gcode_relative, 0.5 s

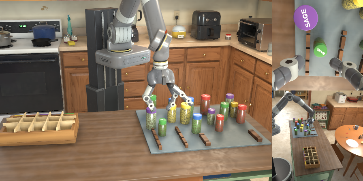R 605 -225 148, 2 4 -100, 54 84 4, 44, tips 0 -35 176, 30 125 157, 0 32 178, -30 125 157. Base. Camera 1414 -1100 660, -69 63 -35, 67 74 0

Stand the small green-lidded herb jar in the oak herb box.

G91 G1 X6.2 Y8.4 Z-3.9 A-0.5 B-0.2 C0.0 S44.0
